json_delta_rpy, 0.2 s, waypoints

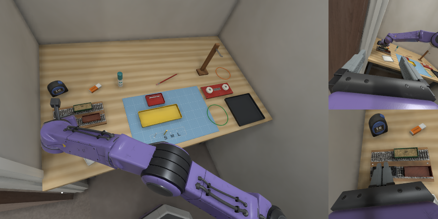R 749 -404 68, 46 -48 -75, -72 -69 0, 7. L 485 71 252, 55 -83 -7, -81 -56 20, 94. Camera 415 -216 719, -5 -51 -86, -94 -27 21

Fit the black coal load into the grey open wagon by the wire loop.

{"right": {"position": {"x": 0.0, "y": 0.2, "z": -10.0}, "rotation": {"roll": 0.0, "pitch": -0.2, "yaw": -0.4}, "grip": 0.00}, "left": {"position": {"x": -0.2, "y": 0.1, "z": 0.1}}}
